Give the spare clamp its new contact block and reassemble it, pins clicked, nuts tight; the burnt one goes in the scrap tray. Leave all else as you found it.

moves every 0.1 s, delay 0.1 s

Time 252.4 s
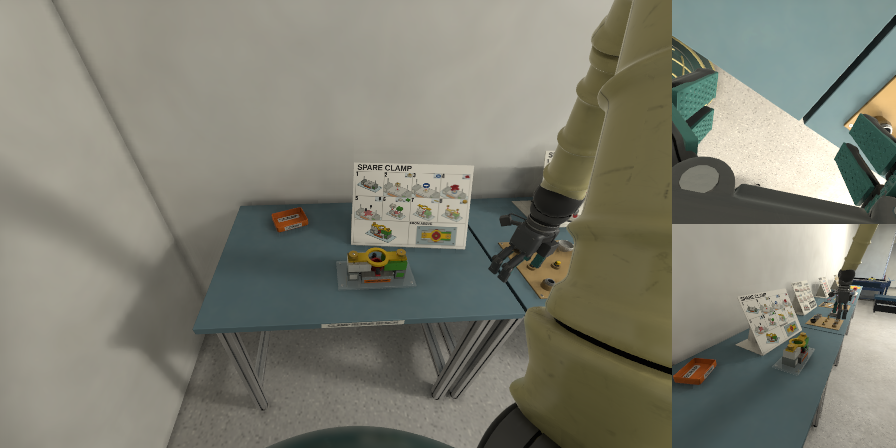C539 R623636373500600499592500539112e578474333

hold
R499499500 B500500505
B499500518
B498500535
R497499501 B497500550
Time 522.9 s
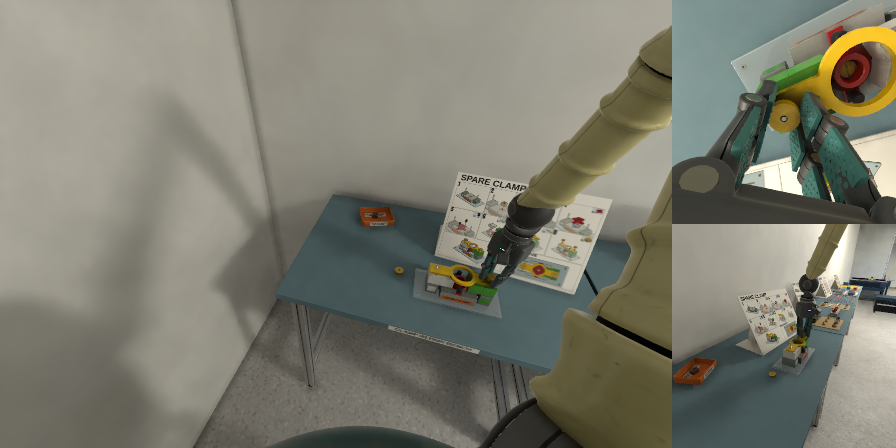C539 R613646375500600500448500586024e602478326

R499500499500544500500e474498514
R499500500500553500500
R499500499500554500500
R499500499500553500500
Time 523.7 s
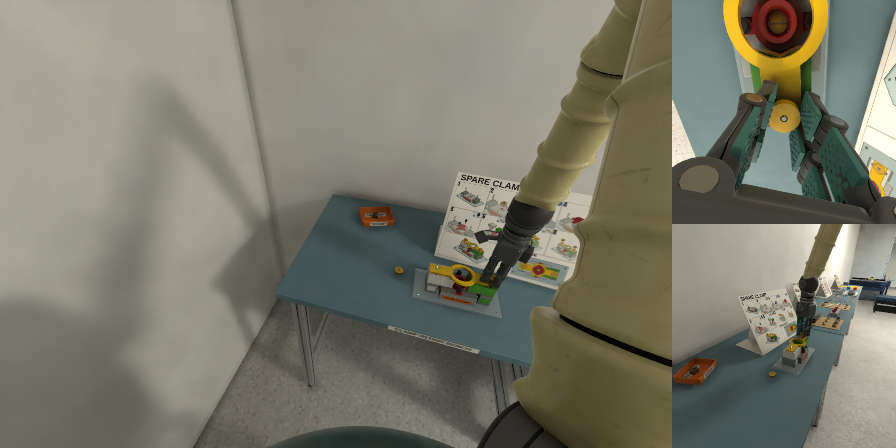C539 R613646375500600500569500572024e583478336

R499501498500553500500
R499501498499553500500
R499501498499553500500
R499501498499554500500
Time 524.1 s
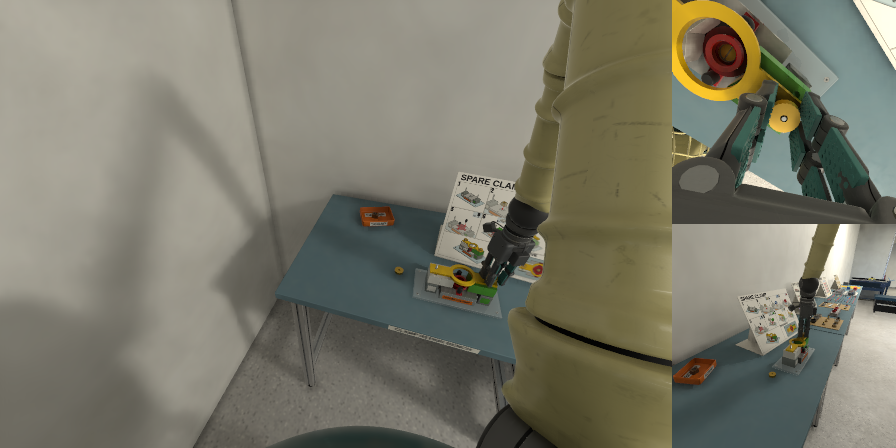C539 R613645375500600501600500502024e570480342

R499501498499554500500e457517522
R498501497499553500500
R498502497499552500500e458522522
R498502497499550500500
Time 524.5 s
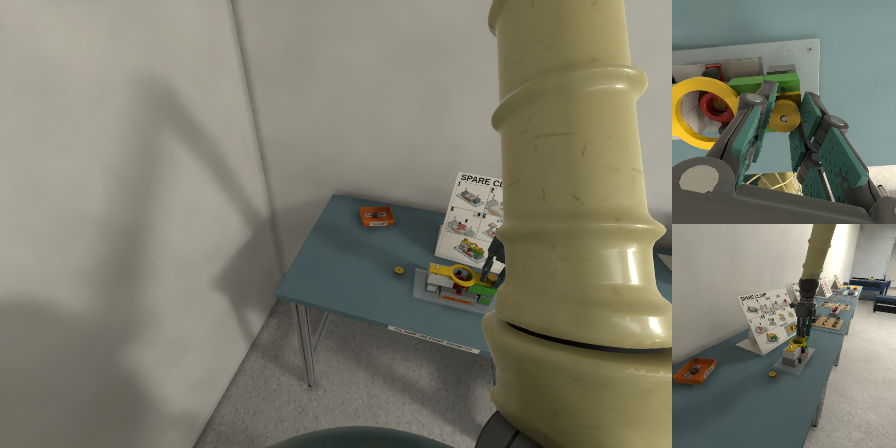C539 R613645375501600500571500430024e553486350

R498502497499546500500e465523518
R498502497499541500500e470522515
R498502497499537500500e474520513
R498502497500533500500e478519511
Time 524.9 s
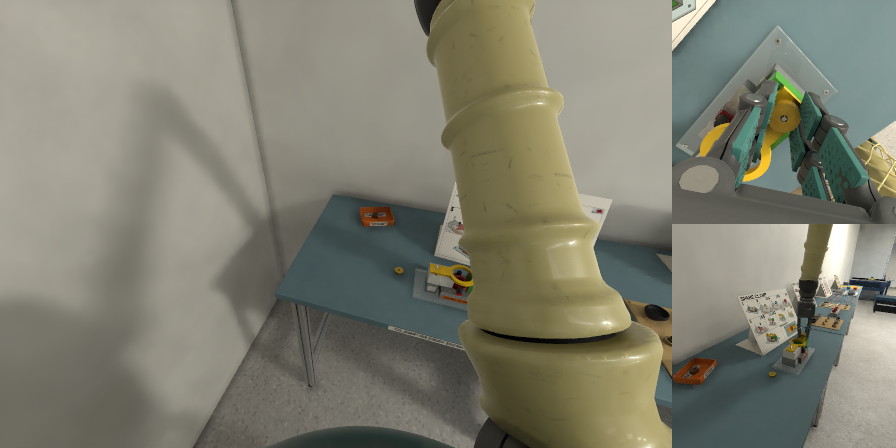C539 R613645375501600500511500401024e539494357

R498502497500530500500
R498502497500528500500
R498502497500528501500
R498502497500528501500e486515508
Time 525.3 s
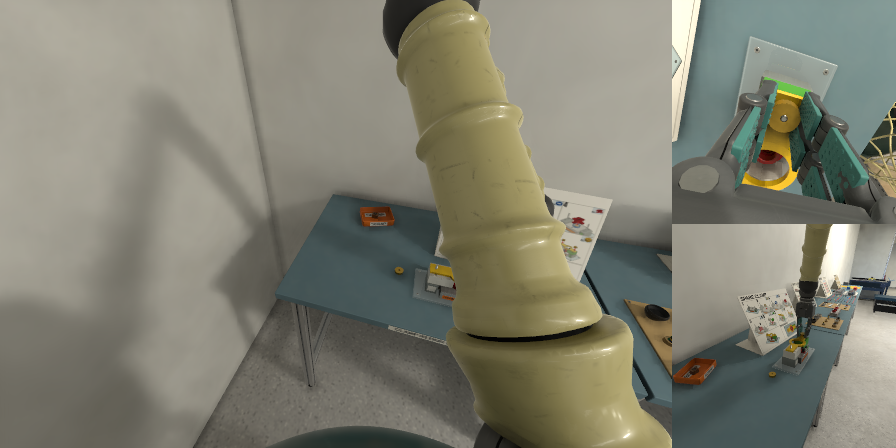C539 R613645375501600500466501406024e531501360

R498502497499528500500
R498502497499528500500
R498502497499529500500
R498502497500529500500e489514505
